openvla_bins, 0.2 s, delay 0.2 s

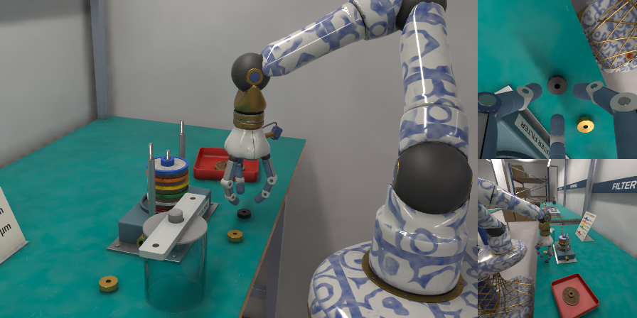R 12 73 969, -4 93 37, 29 36 -89, 40, tips 0 -28 147, 24 14 147, -24 14 147. Base. Camera 475, 5 -93 -36

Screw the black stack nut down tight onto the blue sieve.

128 133 130 128 128 128 72 128 128 128 128 128 128 128 128 128 128 128 128
